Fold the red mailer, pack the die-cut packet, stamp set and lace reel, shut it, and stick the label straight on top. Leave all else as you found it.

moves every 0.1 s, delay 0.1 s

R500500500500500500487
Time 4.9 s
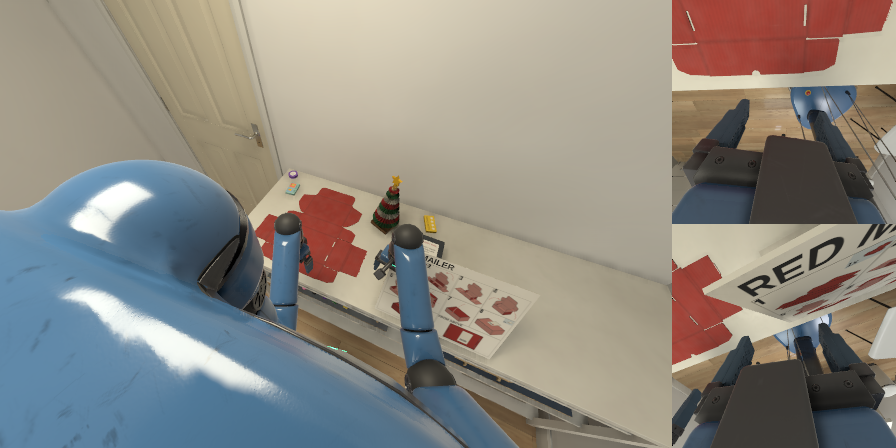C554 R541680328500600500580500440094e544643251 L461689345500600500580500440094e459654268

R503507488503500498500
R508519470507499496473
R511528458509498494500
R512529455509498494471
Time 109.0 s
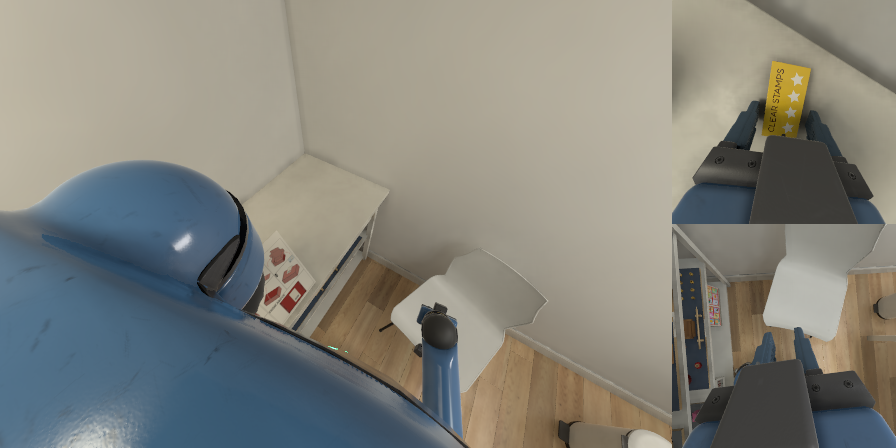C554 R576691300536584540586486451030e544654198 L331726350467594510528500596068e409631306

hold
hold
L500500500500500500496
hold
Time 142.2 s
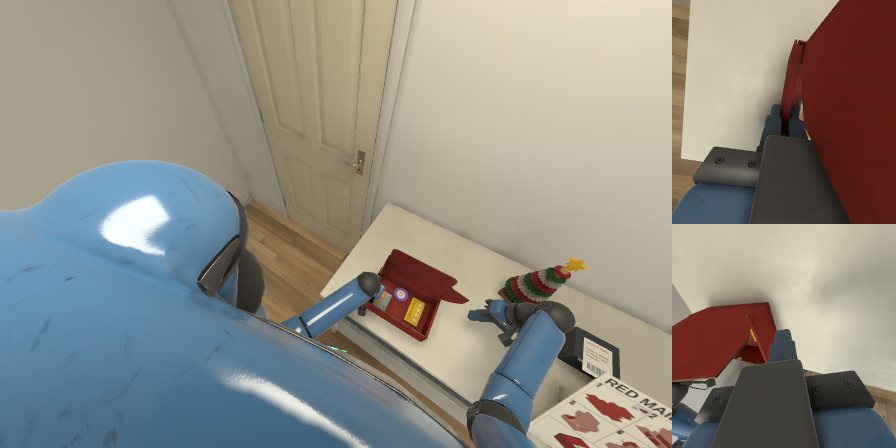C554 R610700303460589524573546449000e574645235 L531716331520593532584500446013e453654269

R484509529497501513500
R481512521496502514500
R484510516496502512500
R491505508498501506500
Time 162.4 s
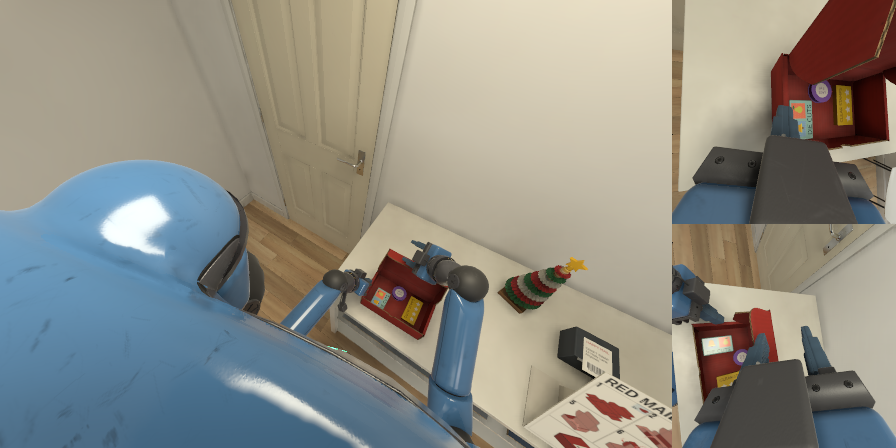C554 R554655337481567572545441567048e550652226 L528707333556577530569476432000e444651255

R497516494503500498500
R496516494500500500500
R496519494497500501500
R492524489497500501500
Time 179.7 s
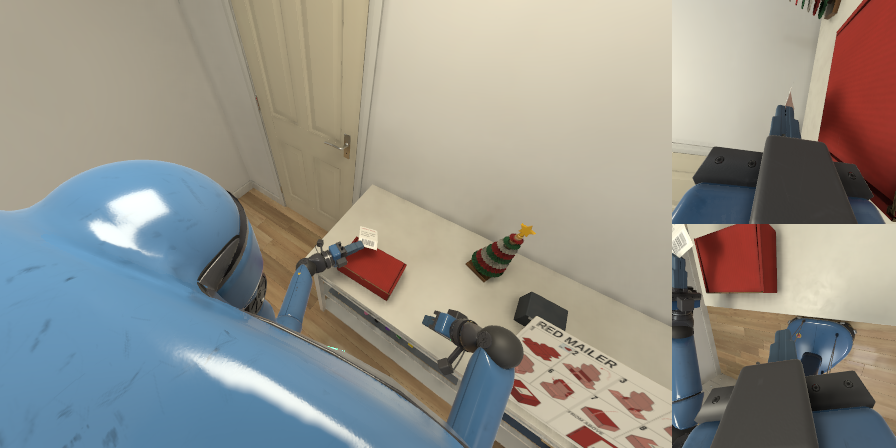C554 R562677291476588541584540463000e541654201 L521687364590500543500600500000e458654266

R491508538500501500500 L506505484495511502500
R490510545500502500500 L508506482494513503500
R491510545500502500500 L508506482493514503500
R490509545 L507505482493513503500
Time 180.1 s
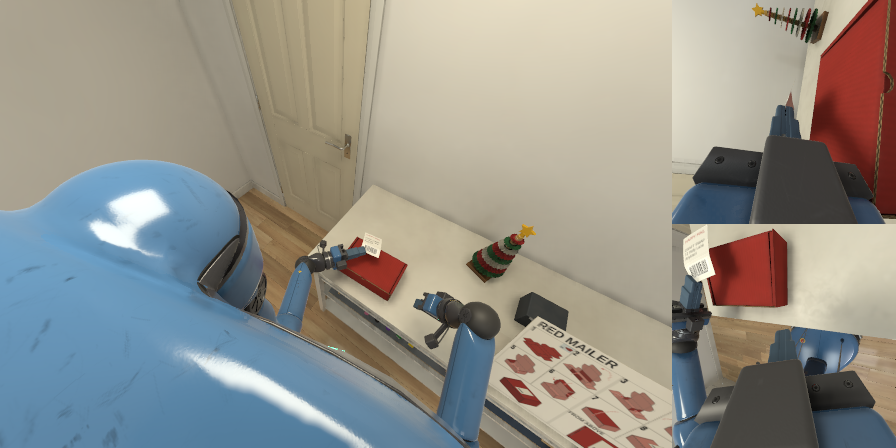C554 R558680306477588541584539462000e546654209 L524689357596506528496600493000e459654267

R489509545500502500500 L506505481494513503500
R489509544 L506505480494514502500
R489509544501502500500 L505506481494513502500
R490509545 L503511488495508503500
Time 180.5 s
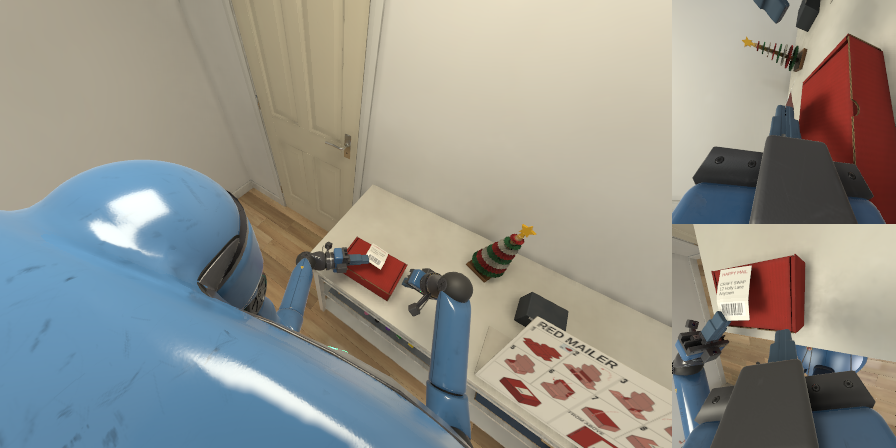C554 R554684326478588542583539460000e550653224 L526692348599511507490598485000e459654270

R491509545500501500500 L500517495495503503500
R491509545500502500500 L499517498494500503500
R489509545 L499514499494500505500
R489509544501502500500 L498511498493500506500
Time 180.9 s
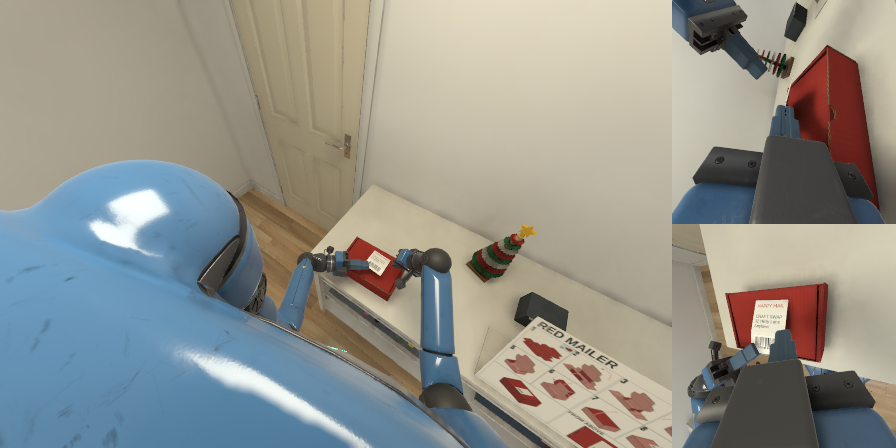C554 R550689346479588542582539458000e550648240 L526698346599516502485596477000e459654273

R490508541 L498509498493500505500
R494505525500501500500 L499505498496500503500
R498501508
L500500499
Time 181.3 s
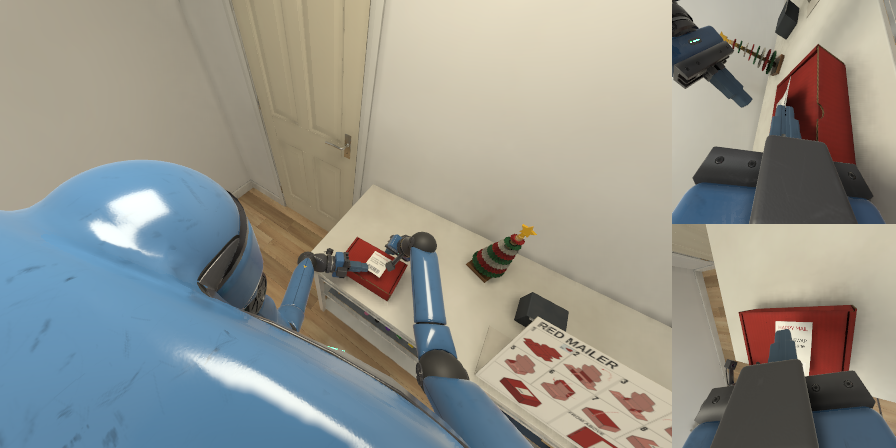C554 R546692359480588542581539456000e550641254 L526701345597522500479593470000e460654273

hold
hold
hold
hold
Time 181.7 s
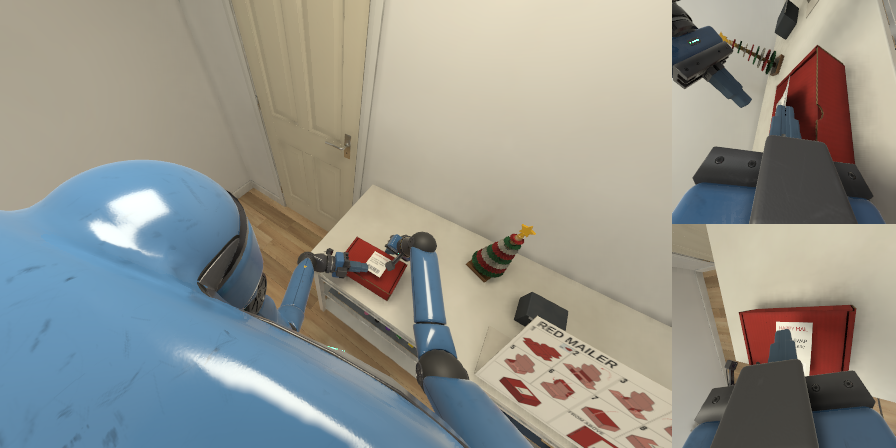C554 R546692360480588543581540456000e550641255 L526701345597523500479593470000e459654274

L501500500
hold
hold
hold
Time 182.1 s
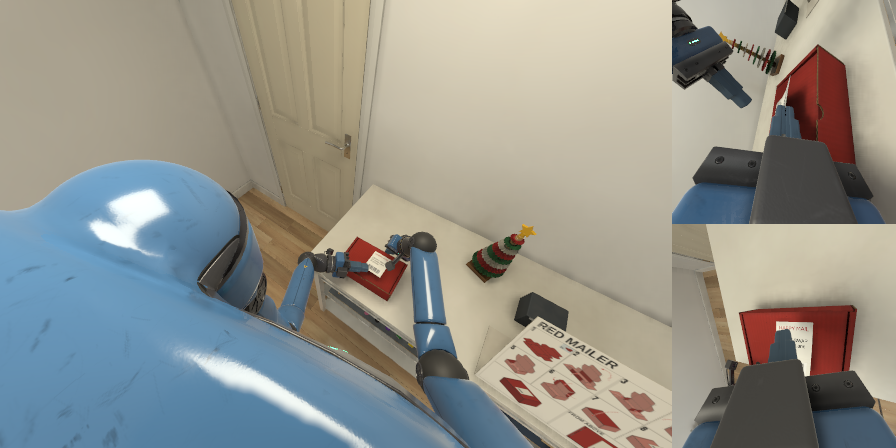C554 R546692359480588542581540456000e550641255 L526702345597522500479593470000e460654273

R497511503
R494523507501501500500
R493527509
R493526508
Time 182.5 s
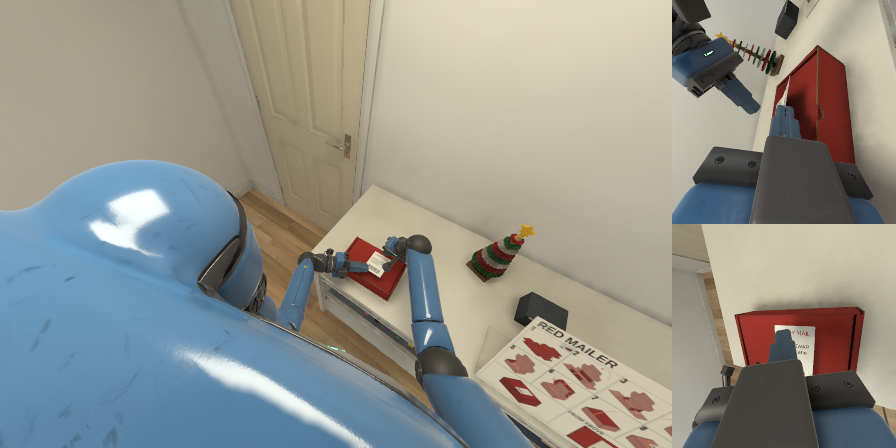C554 R545699361480588543580540456000e550641256 L526702345597523500479593470000e460654274

R495524504
R498521500
R500511500
L500499498500500500514
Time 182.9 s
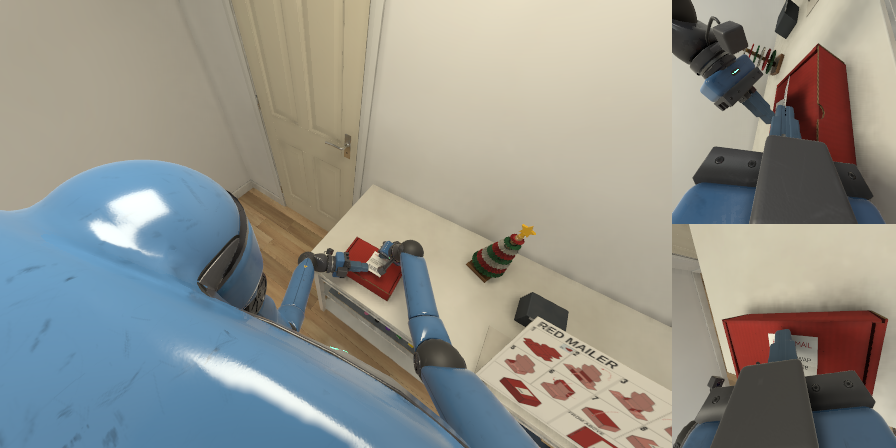C554 R543708363480588543580540456000e549638260 L526702346597523501479593470000e460654273

R502504499
hold
hold
hold
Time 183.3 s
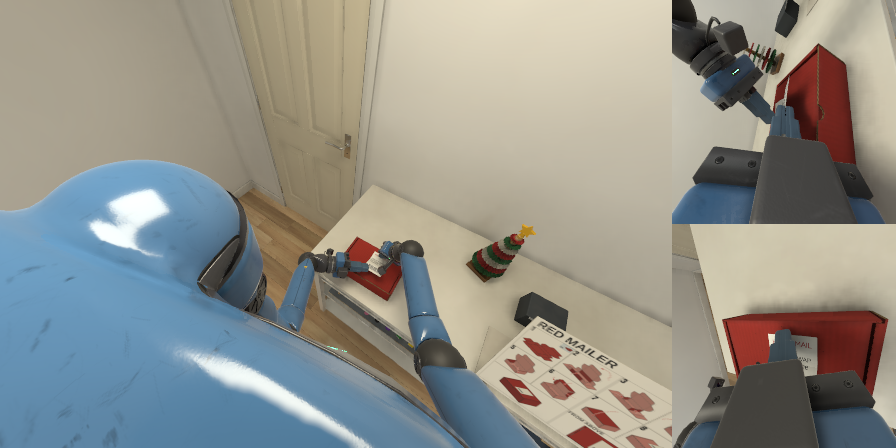C554 R543708363480588544580540456000e549638260 L527702345597523501479593470007e460654273

R501504499
L499500501
L493499501
L485497501
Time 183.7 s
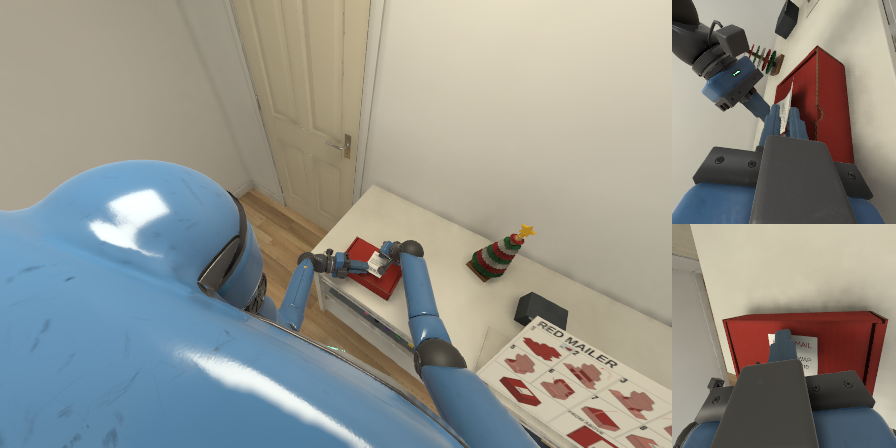C554 R543708364480588544580540456000e550638260 L526701345597523501479593470014e460654274

L478494501
R501503499 L473492501
R500495497 L467489500
R497487493499501499500 L464485500500500500515
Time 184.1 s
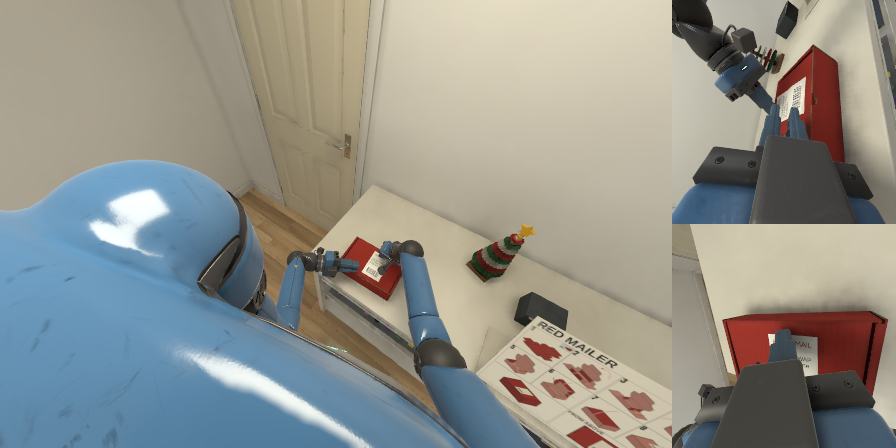C554 R543707363480588544580540456000e550638260 L515698345597523501479593470014e460654272

R489489484497502495500 L469484502
R483500477494503492500 L477485504500501499531
R487511482496502494500 L481486505
R495515493 L481486505500500500525
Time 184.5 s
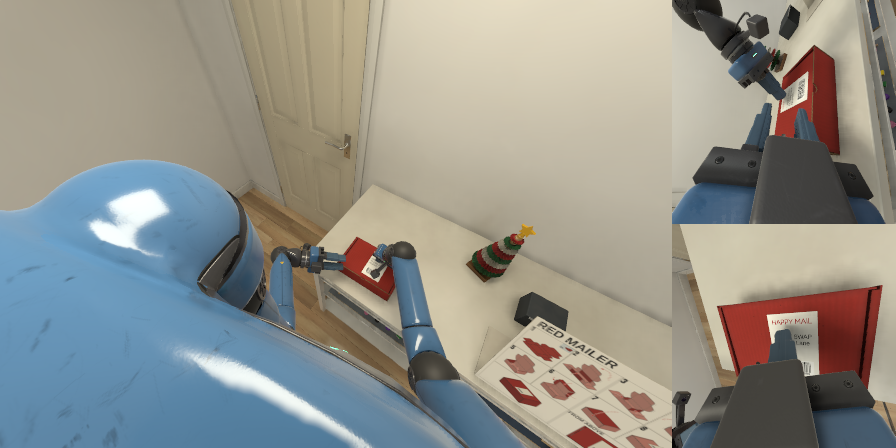C554 R538705356488591539582531452000e546642254 L502692347598522500479593470042e460654272

R499511499 L482486506
R500503501499500500500 L484488506
R499496498497501497500 L491493505
R496489494495502494500 L497498502
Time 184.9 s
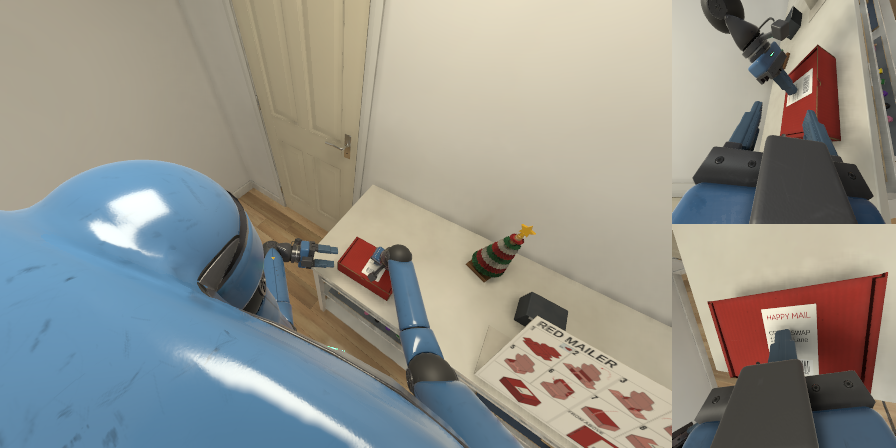C554 R537708355490592538582530451000e545642254 L495686349597522501479593470060e459654274

R488491486493503492500
R483500478492503491500
R488510483494502494500
R496514493
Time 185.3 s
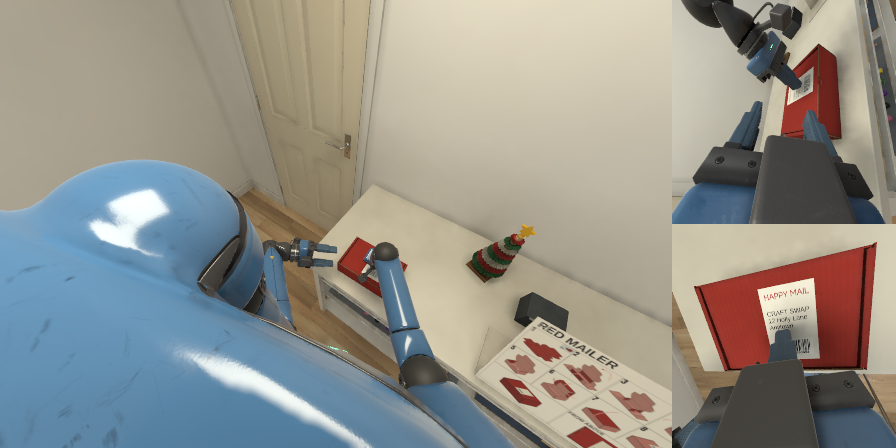C554 R532706348502596529583515445000e541643252 L494686349597522501479593470060e459654274

R500510499
R500504501499500499540
R493497505497501497500
R489491508496502495500
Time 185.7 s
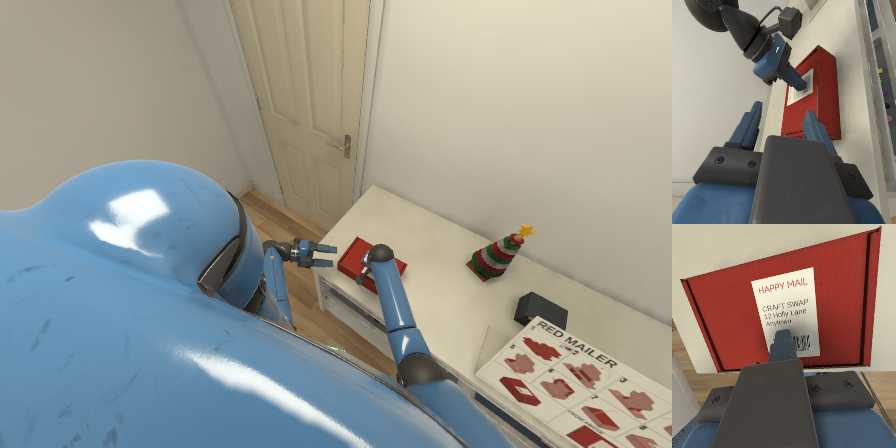C554 R531709348504596527582511445000e540642254 L494686349597522501479593470060e459654275

R500492501496502493500
R515498490496502493500
R514501490497501496500
R506502495
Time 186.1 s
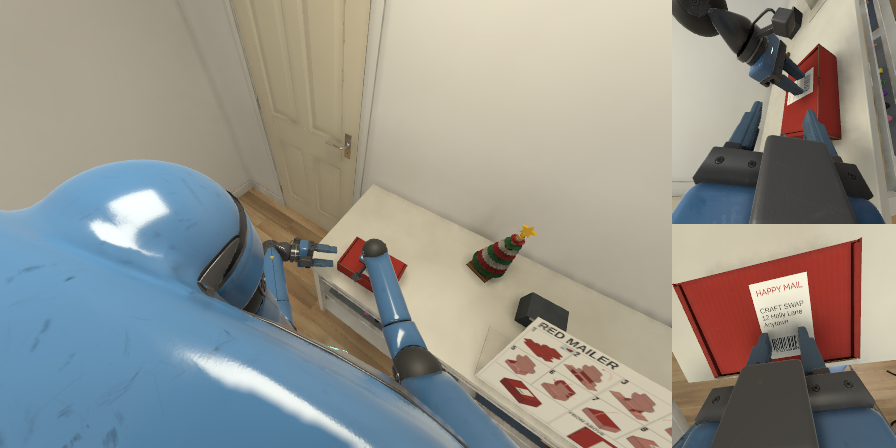C554 R534707346514597520581500442040e538640256 L495686349598522501479593470060e460654273

R502507499
R500514500
R499510501
R500507500
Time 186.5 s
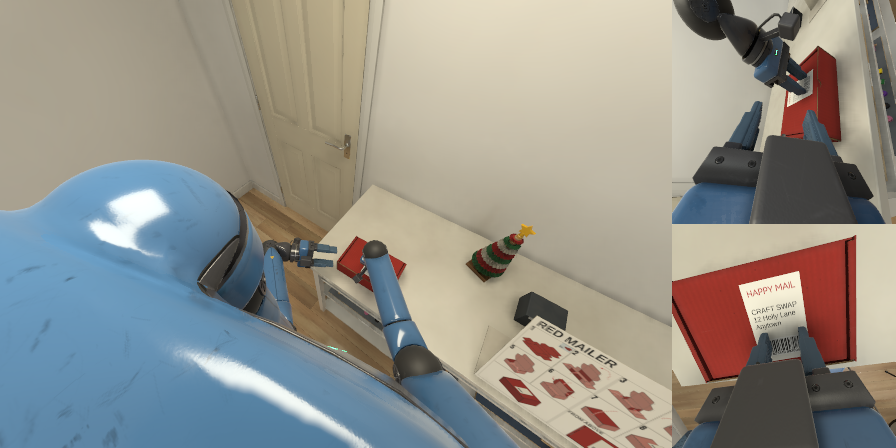C554 R534709347514597520581500442040e538640258 L494686349597522501479593470060e459654275

R501500502500500500500
R504493505501500499500
R511491516504500498500
R516495522505500497500
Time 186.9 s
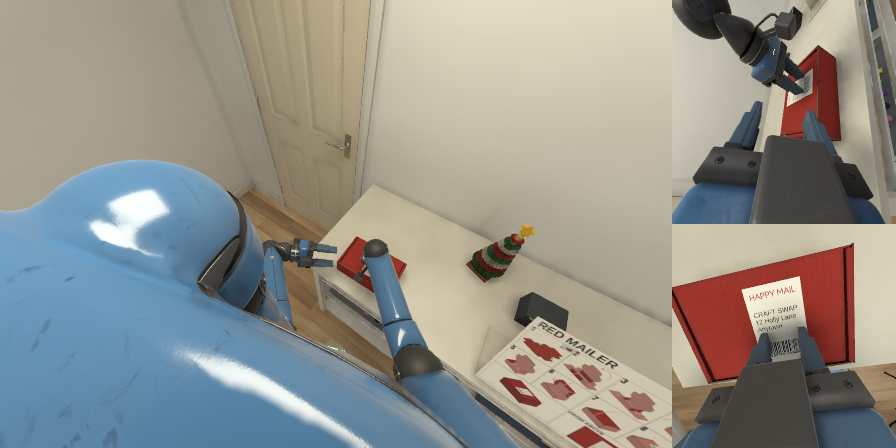C554 R535707348516596522581500442040e538640257 L494686349597522501479593470060e459654274

R512505515
R504512506501500499500
R500510501
R500507499
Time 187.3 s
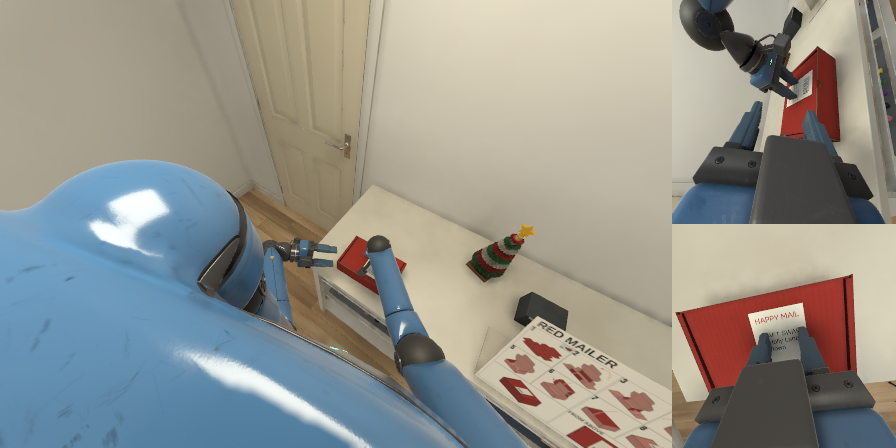C554 R539708355518595525581500442040e539636263 L494686349597522501479593470060e459654275

R502500500501500499500
R505492504503500498500
R511490515505500497500
R515495522505500497500
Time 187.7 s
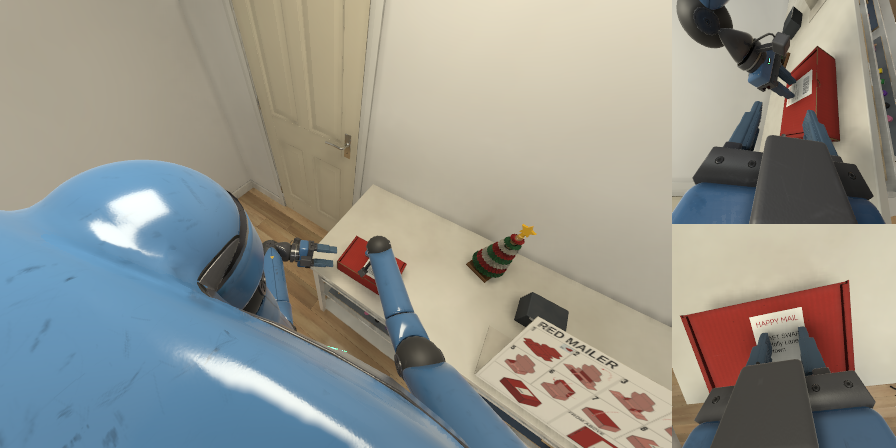C554 R541706356520594529581500442040e539637260 L494686349597522501479593470060e459654274

R511505515503500498500
R504513506
R500510501
R500508498
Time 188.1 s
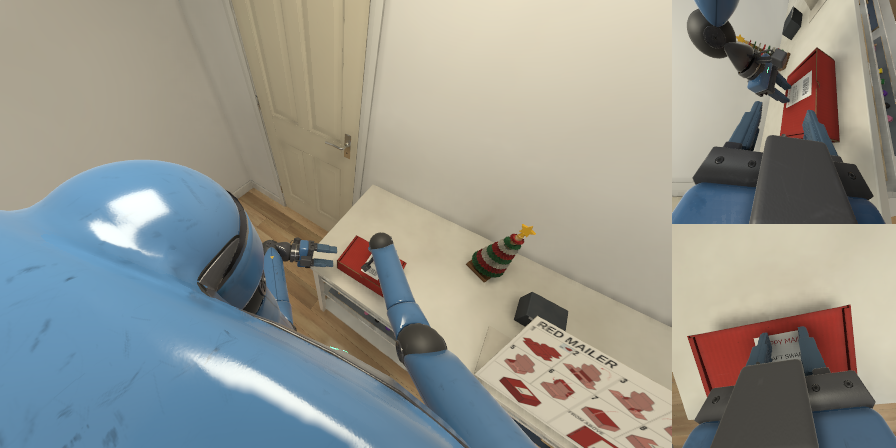C554 R545708363523592532581500442040e540633267 L494686349597522501479593470060e459654274

hold
hold
hold
hold
L501501503
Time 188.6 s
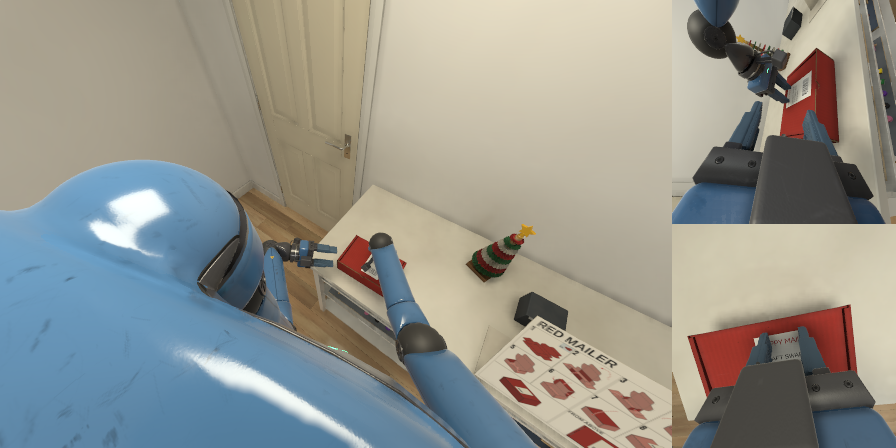C554 R545708363523592533581500442040e540633267 L494686349597522501479593470060e459654275

hold
hold
hold
R501491496
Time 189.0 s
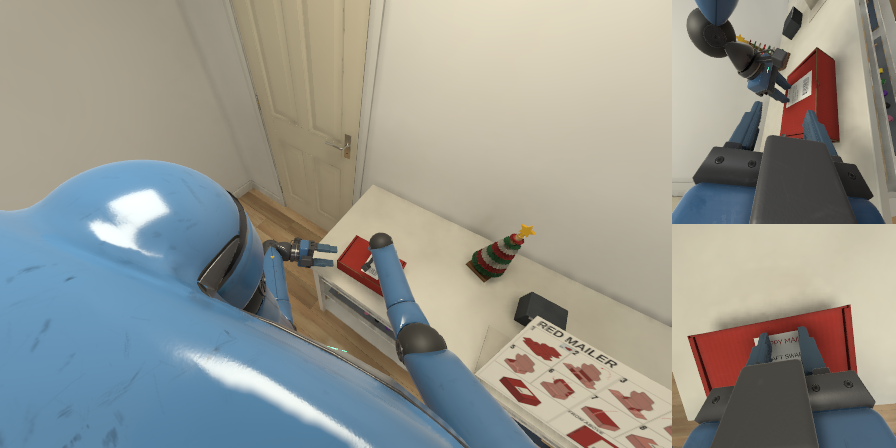C554 R545708363523592533581500442040e540633267 L495686350598522501479593470060e459654275

R502474494499500502507
R505465489501499504500
R508468479501498507515
R511472472500497509500
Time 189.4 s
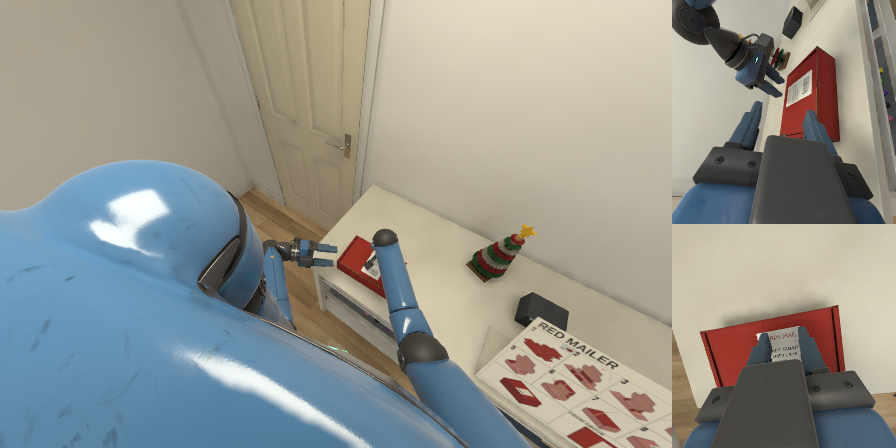C554 R546699359520592533582502442040e541637260 L495686349597522501479593470060e459654274

R512474471500496510511
R513475471501497510500
R513475471501497510508
R513476471500496510500
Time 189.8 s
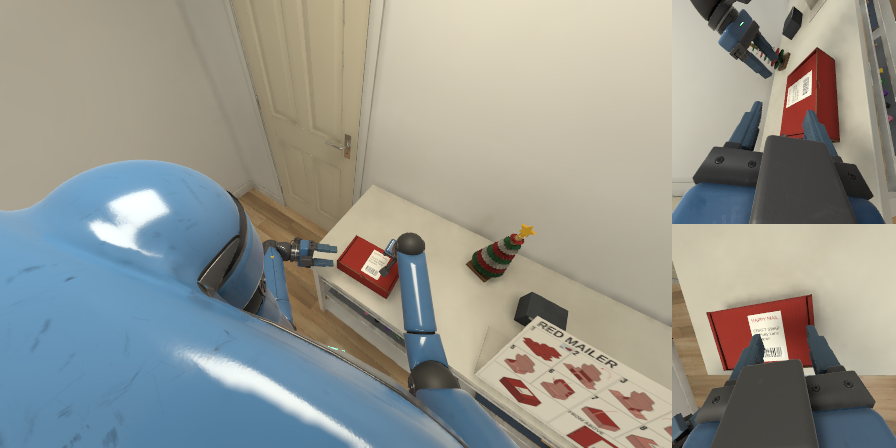C554 R551687348505594534583515446062e546645249 L495686349597522501479593470060e459654275

R512477473500497509500
R507485483500498506500
hold
hold
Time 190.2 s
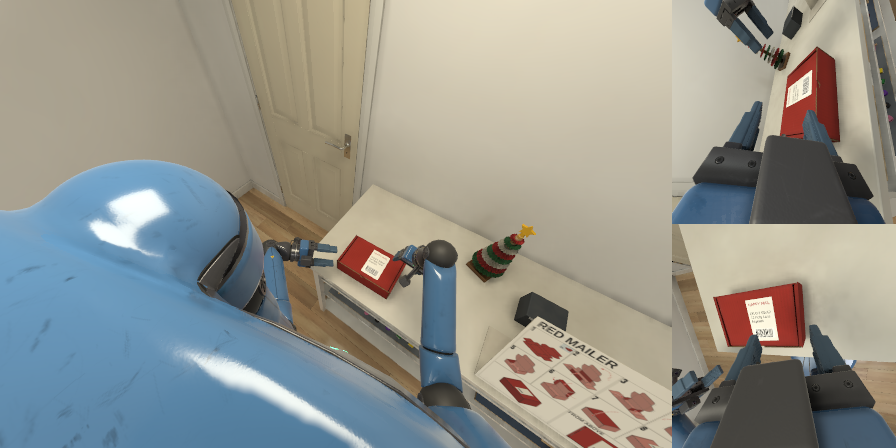C554 R556678337492593535583526450070e550648241 L495686349597522501479593470060e459654275

R499500500
hold
hold
hold
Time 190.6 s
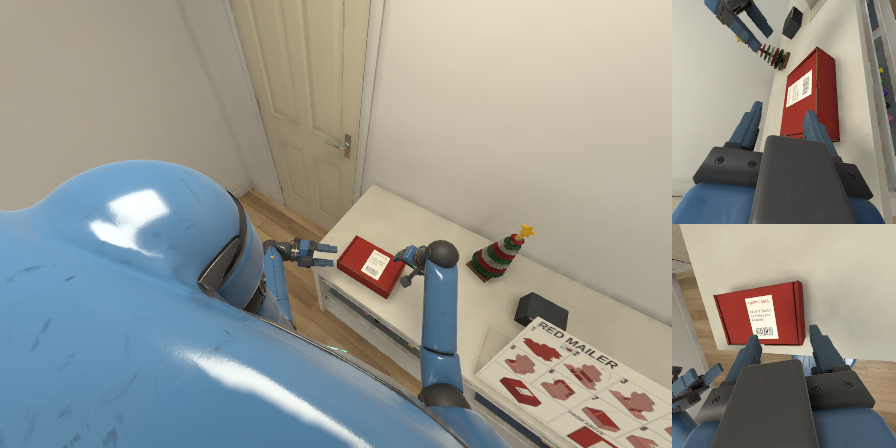C554 R556678337492593535583526450070e550648241 L495686349597522501479593470060e459654274

hold
hold
hold
hold
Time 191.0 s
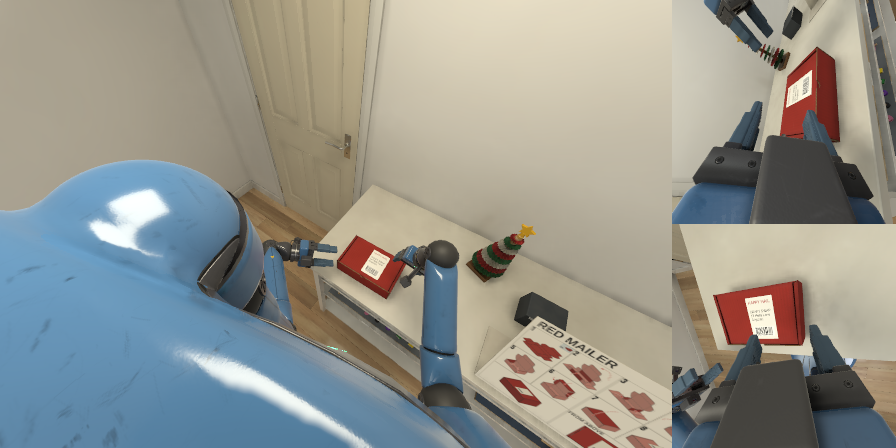C554 R556678337492593535583526450070e550648241 L495686349597522501479593470060e459654275

hold
hold
hold
hold
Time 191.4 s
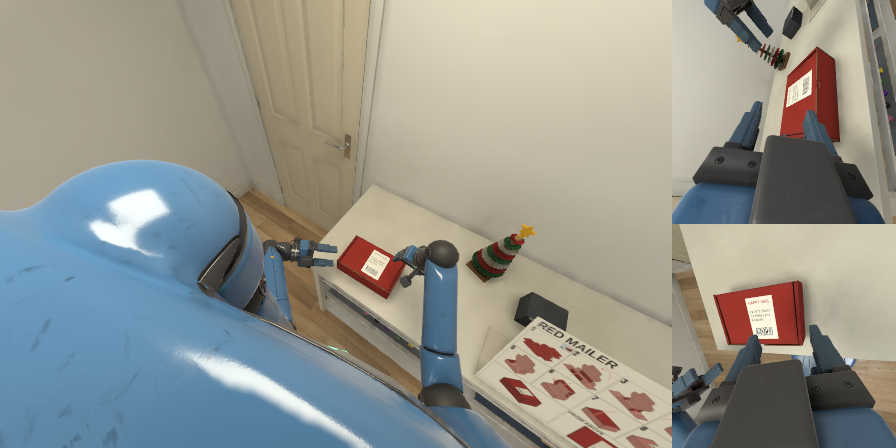C554 R556678337492593535583526450070e550648241 L495686349597522501479593470060e459654274

hold
hold
hold
hold
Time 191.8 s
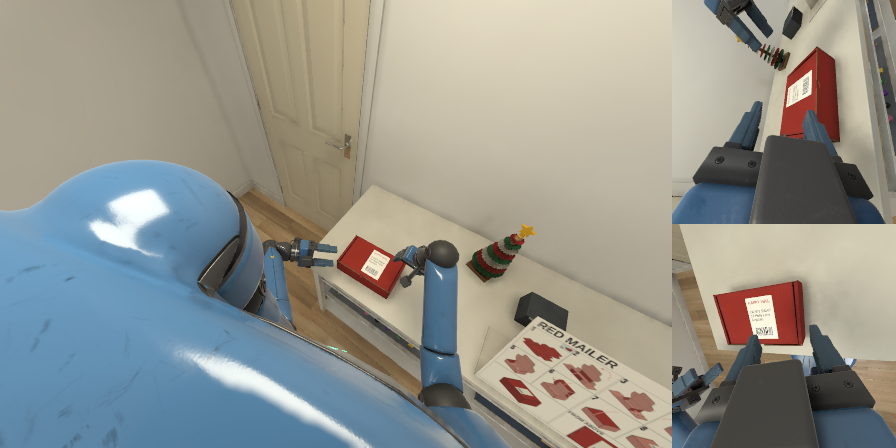C554 R556678337492593535583526450070e550648241 L495686349597522501479593470060e459654275

done
